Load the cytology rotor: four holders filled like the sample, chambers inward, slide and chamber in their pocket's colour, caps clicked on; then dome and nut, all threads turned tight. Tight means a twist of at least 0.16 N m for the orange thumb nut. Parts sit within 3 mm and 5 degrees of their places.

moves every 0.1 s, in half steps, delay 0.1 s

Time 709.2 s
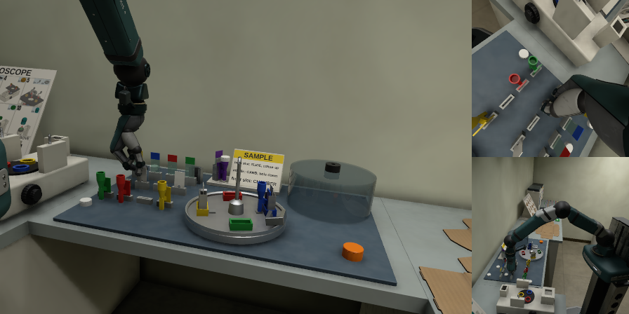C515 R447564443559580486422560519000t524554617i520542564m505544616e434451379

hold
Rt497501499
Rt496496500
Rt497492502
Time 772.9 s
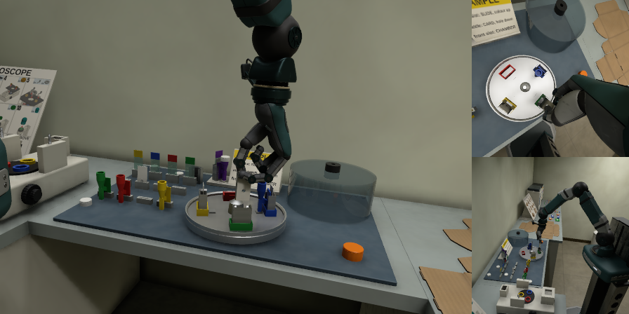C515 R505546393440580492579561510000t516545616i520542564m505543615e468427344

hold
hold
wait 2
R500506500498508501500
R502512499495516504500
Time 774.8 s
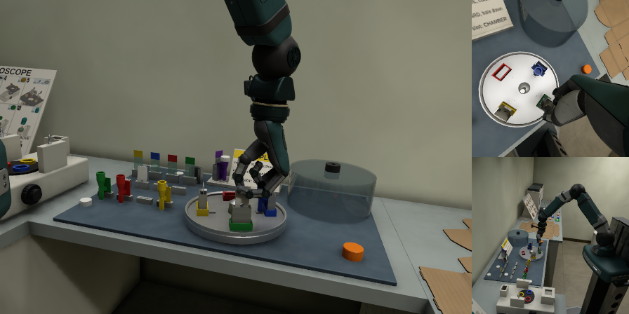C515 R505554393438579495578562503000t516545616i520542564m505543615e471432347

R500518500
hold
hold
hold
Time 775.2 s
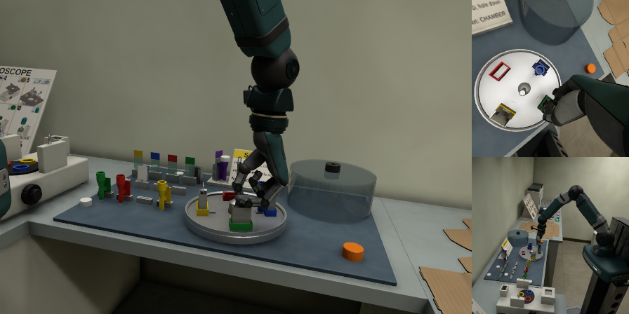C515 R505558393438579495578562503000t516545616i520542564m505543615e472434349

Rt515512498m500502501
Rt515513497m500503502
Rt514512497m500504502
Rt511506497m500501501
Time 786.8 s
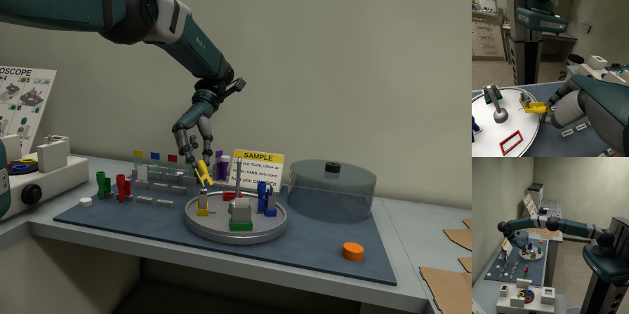C515 R482551426530589466420505441005t515532624i516559626m506545565e457482383

hold
hold
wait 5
R501512494496504498500t502506498i501495498m500499500
R502520489493506497500t501505499m500499501
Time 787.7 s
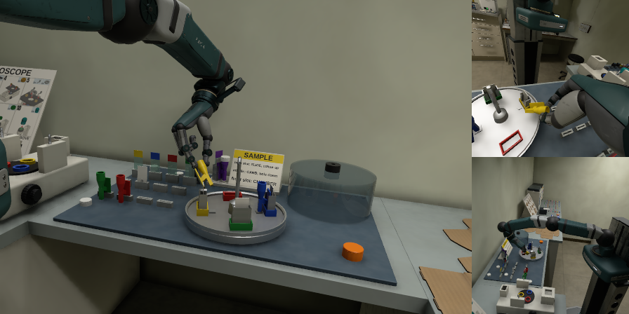C515 R482551426531589466419505441005t515532624i516559626m506545565e457482383

R507508485494506499500t501504499i500496499m500499502
R512488482498504501500i500497499m500499503
R515478477t500504499m500500503
R517476476501502504500t500503499m500500503
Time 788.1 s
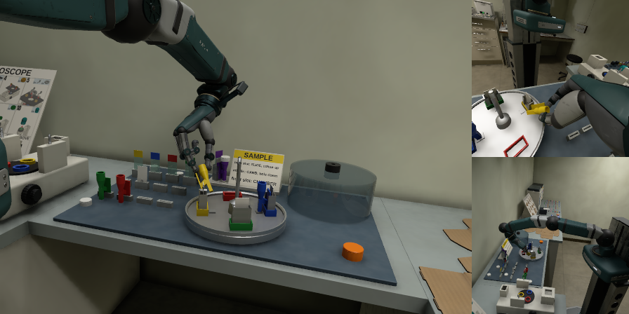C515 R484552423530587462417503444005t516531624i516559626m506544567e458482383

R520480476m500500503
R518484474501502504500t500503500
R518488474502502503500t500503500i500497500m500500502
R515492479502500503500
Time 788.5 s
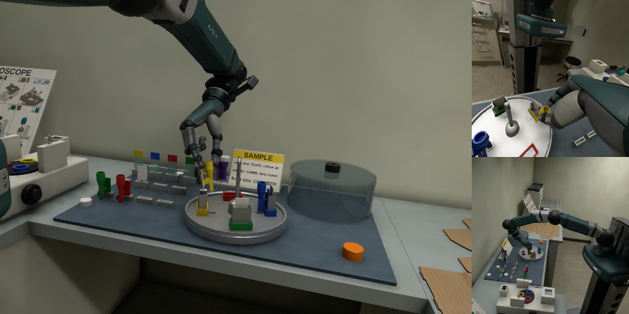C515 R488548417526589462416501445006t516531625i516559626m506544570e461473380

R508498487
R502500496
R500500500m500500501
hold
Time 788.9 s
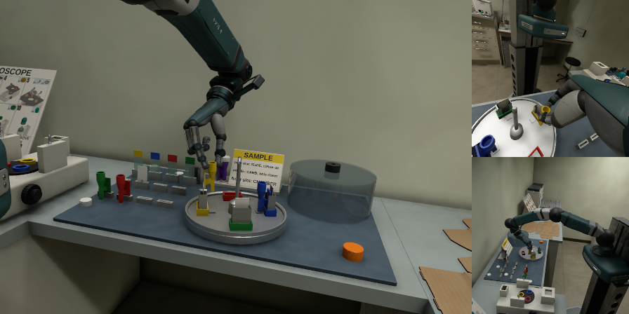C515 R489547415525589463416501445006t516531625i515560626m506544571e463469378

R500498500500500500500t500504499i501496499
R501494504t500505498i501495498m500500499
R504488505m500500498
R506486491m500500497
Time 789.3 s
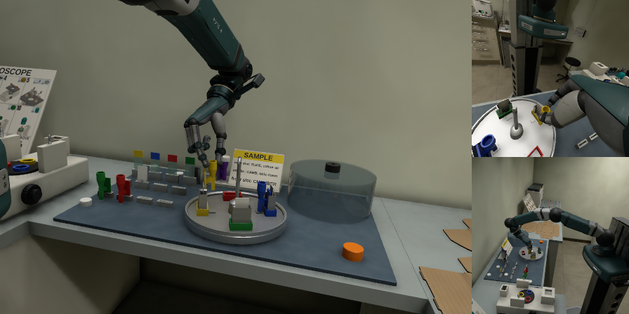C515 R490546416525589463416501445005t516531624i516559626m506544572e463469378

R506486471501502502500t500505499
R506488461502502503500m500500498
R506492464
R505496479500500503500
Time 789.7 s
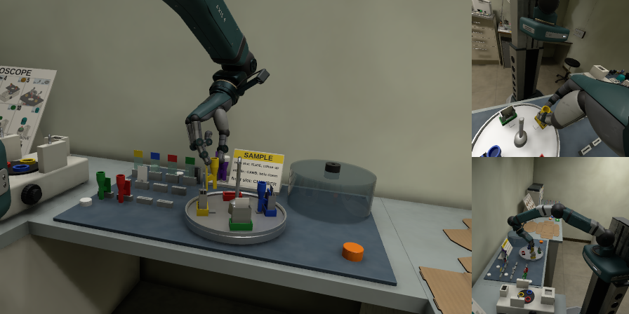C515 R491544410523590464416500446005t515531624i516559626m506544569e463462375

hold
hold
hold
hold
hold
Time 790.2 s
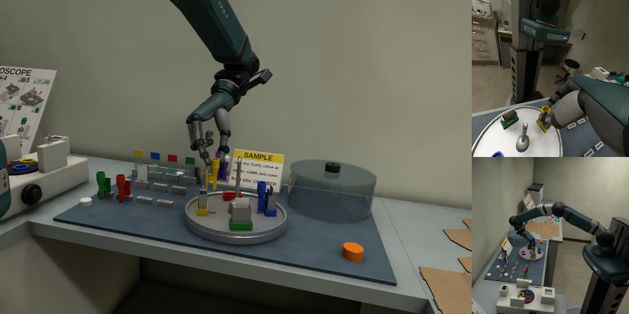C515 R491544408522590463416499446005t515531624i516559626m506544569e464460374

hold
R498502501499502498500
R497504502498504497500
R497508502
R498512501
R499514498
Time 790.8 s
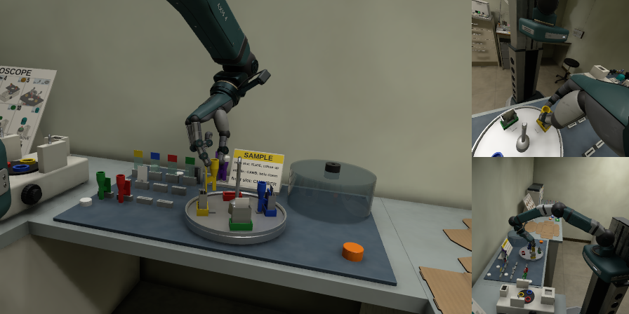C515 R491544409523590462415500448005t515531624i516559626m506544569e464461375

R500512497
R500506500
hold
hold
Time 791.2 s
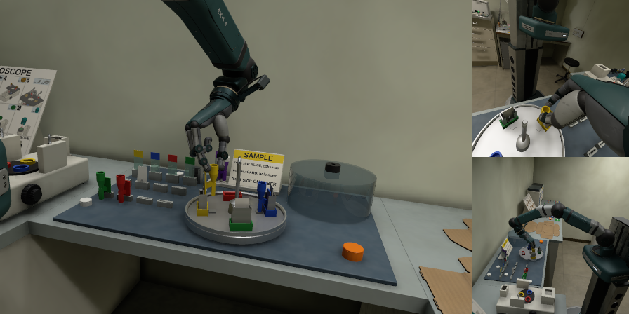C515 R491547408523590462415500448005t515531624i516559626m506544569e464462375

hold
R502508499
R503518498
R502524499
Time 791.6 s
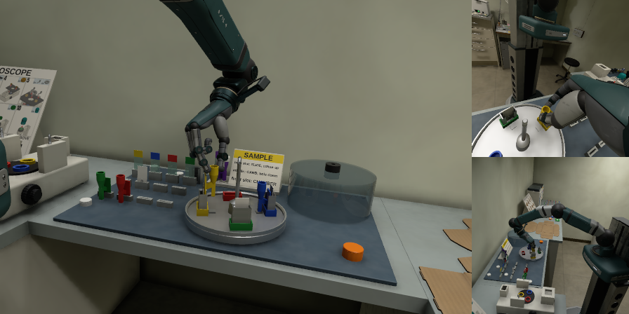C515 R491548408523590462415500448005t515531624i516559626m506544569e464463375

R500524500
R499522498
R500516500
R500508500
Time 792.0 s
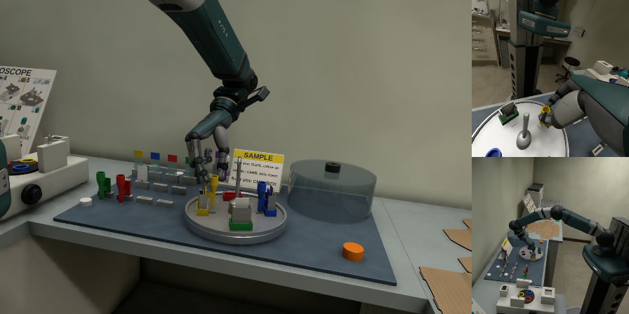C515 R491553408523590462415500448005t515531624i516559626m506544569e465466376

hold
hold
R500500500
Rt501503499i500498499
Rt500501500i500499500
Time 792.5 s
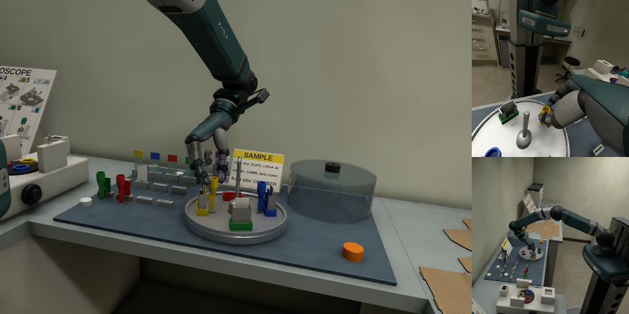C515 R491553408523590462415500448005t515531624i516559626m506544569e465466376

Rt500498500i500502500
Rt500496500i500504500
Rt500493500i500508500m500500501
Rt500495500m500500502
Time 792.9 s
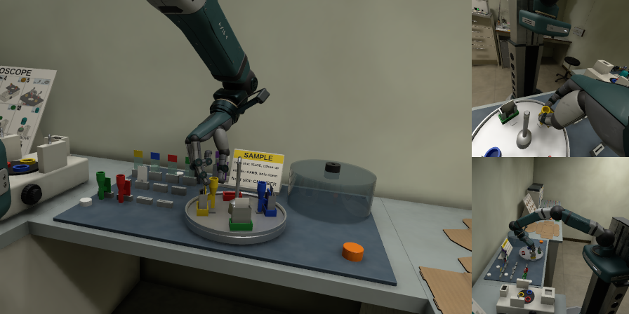C515 R491553408523590462415500448008t515529625i516561626m506544569e465466376

Rt500499500i499505500m500499504
Ri499501500
Rm500500502
Rm500500502
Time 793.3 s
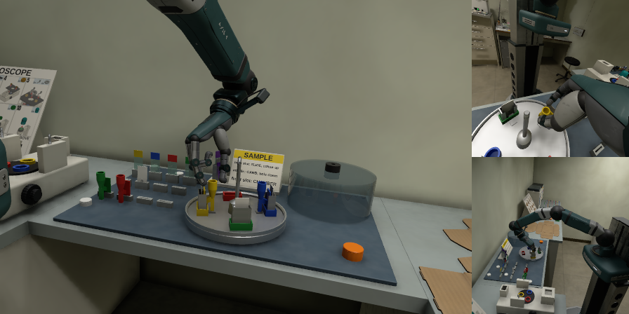C515 R491553408523590462415500448015t515526625i515567626m506543572e465466376

hold
hold
R496480501t500498500i500502500
R487460502500496500500m500501501
R455456510500488500500
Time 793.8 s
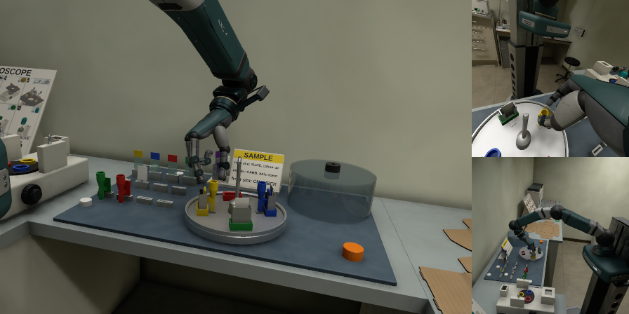C515 R491551408523590462415500447015t515526625i515568626m506543574e465465376

R425468519500482500500
R405480526503476500500
R400490525504472502500
R399496524504468505500
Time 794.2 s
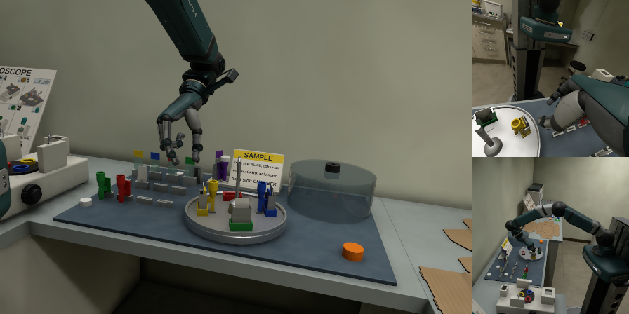C515 R474545413528590467424501435017t515524625i515569626m507544575e455457377

R402498524505468506500
R403500526505468506500
R404500525504466509500
R404502525503468508500
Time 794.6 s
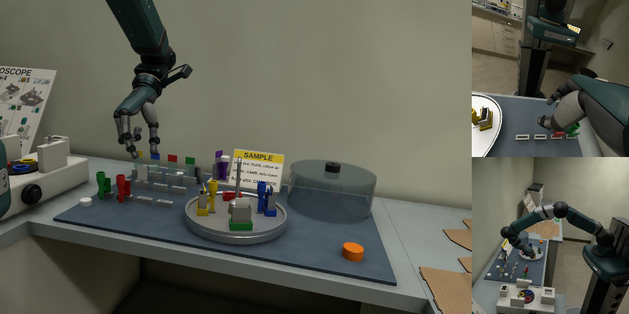C515 R452544419531592477441500419017t515524625i515569626m507544575e440453379

R404504525504470505500
R409514524502474503500
R419524521502478503500
R449534515501486502500
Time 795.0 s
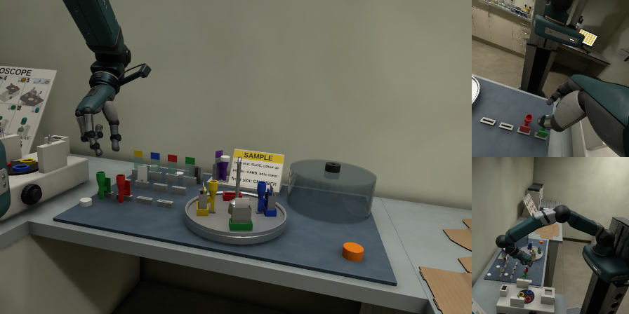C515 R432546424532594486460500408017t515524625i515569626m507544575e426454381

R479536508501494502500
R497526502501498502500
hold
hold
